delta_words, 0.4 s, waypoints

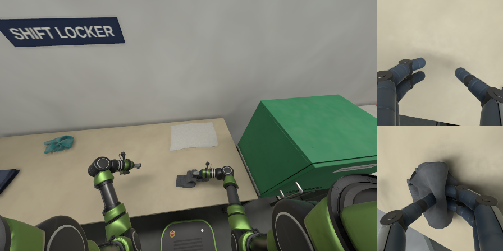R 45 902 320, -61 78 9, 78 62 -12, 7, tips 0 -12 142, 12 11 144, -12 12 145. L -354 779 326, -3 97 26, 95 -5 30, 45, tips 0 32 146, 12 -30 147, -12 -31 147. Base. Head -5 48. Camera 1732, 0 74 67, 100 0 0

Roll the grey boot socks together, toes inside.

R left 2 up 2 tipright 3 close 7t500520490i500485494m500483493 L right 0 open 1t500500500i500500500m500500500 B500500500 E501500
